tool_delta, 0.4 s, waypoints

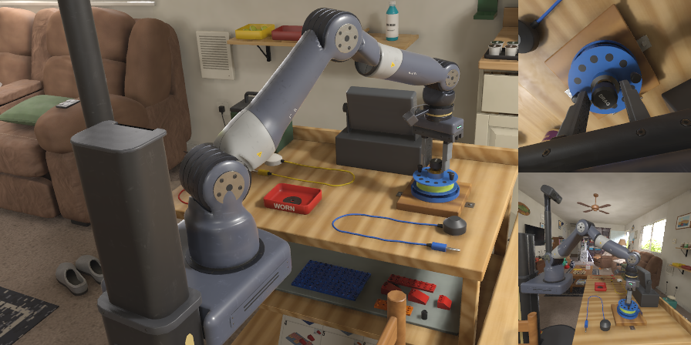R 380 645 1343, 0 100 0, -68 0 73, 42. Base. Camera 751, -4 43 90, 100 9 0

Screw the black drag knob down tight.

R500500500500500419500 B500500500
